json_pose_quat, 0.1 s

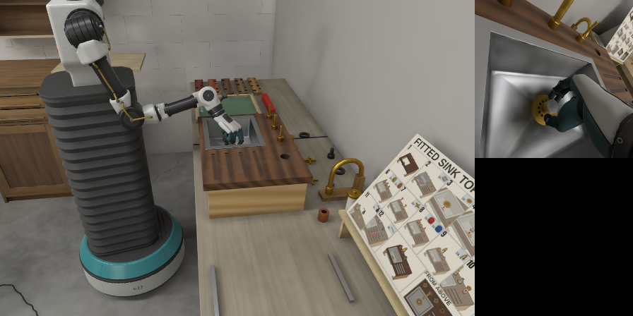R 492 -317 89, -1 0 -100, 69 -72 -1, 31, tips 15 24 124, 24 70 126, 6 70 126, -10 40 61, -22 40 55. Base. Camera 136 -1468 786, 26 80 -54, 95 -31 1
{"arm": {"position": [0.492, -0.317, 0.089], "rotation": [0.001, -0.928, -0.374, 0.007], "gripper": 0.031, "thumb": [0.015, 0.024, 0.124], "index": [0.024, 0.070, 0.126], "middle": [0.006, 0.070, 0.126], "ring": [-0.010, 0.040, 0.061], "little": [-0.022, 0.040, 0.055]}, "base": [0.000, 0.000, 0.000]}

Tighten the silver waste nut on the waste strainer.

{"arm": {"position": [0.492, -0.318, 0.089], "rotation": [0.001, -0.802, -0.597, 0.003], "gripper": 0.032, "thumb": [0.015, 0.023, 0.124], "middle": [0.006, 0.069, 0.126], "ring": [-0.010, 0.040, 0.063], "little": [-0.022, 0.039, 0.059]}}
